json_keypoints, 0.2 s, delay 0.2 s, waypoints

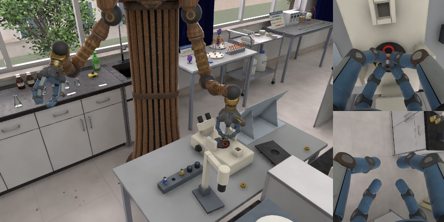R 622 -519 469, 67 -21 -71, -20 -98 10, 50, tips 0 -35 179, 35 0 179, 0 35 179, -35 0 179. L 536 412 165, 0 0 -100, 95 -33 0, 18, tips 0 17 179, 19 0 179, 0 -20 179, -19 0 178. Base. Camera 1730 33 1073, -85 2 -52, 4 100 -2
{"right": {"points": [541.3, -493.7, 554.0, 629.2, -484.7, 465.4, 615.4, -553.2, 472.7], "thumb": [0.0, -34.9, 178.9], "index": [35.0, 0.0, 178.5], "middle": [0.0, 35.0, 178.5], "ring": [-34.8, 0.0, 178.6]}, "left": {"points": [536.2, 413.0, 285.1, 553.9, 406.2, 165.1, 517.9, 418.7, 165.2], "thumb": [0.0, 17.3, 179.1], "index": [19.2, -0.1, 178.6], "middle": [-0.2, -20.4, 178.9], "ring": [-18.6, -0.1, 178.3]}, "base": [0.0, 0.0, 0.000]}

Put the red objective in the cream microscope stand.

{"right": {"points": [542.1, -494.6, 554.4, 629.1, -485.7, 465.0, 615.2, -553.9, 472.1], "index": [35.2, 0.0, 178.5], "middle": [0.0, 35.1, 178.5], "ring": [-34.4, 0.0, 179.4]}, "left": {"points": [536.3, 412.1, 263.4, 546.6, 407.7, 143.3, 524.3, 415.4, 143.4], "thumb": [0.0, 5.5, 173.0], "index": [2.2, -0.1, 169.2], "middle": [-0.1, -1.2, 168.5], "ring": [-1.7, 0.0, 169.0]}, "base": [0.1, 0.0, 0.000]}
